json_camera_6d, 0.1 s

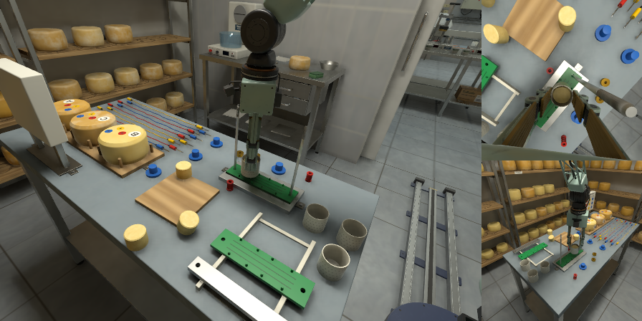R 32 -10 729, -6 82 57, 8 -56 82, 56. Base. Camera 496, 6 -82 -56
{"arm": {"position": [0.032, -0.010, 0.729], "rotation": [-0.995, -0.094, 0.034, 0.081, -0.560, 0.824], "gripper": 0.056}, "base": [0.000, 0.000, 0.000]}

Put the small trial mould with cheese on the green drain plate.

{"arm": {"position": [0.031, -0.001, 0.735], "rotation": [-0.995, -0.094, 0.034, 0.081, -0.561, 0.824], "gripper": 0.053}, "base": [0.000, 0.000, 0.000]}
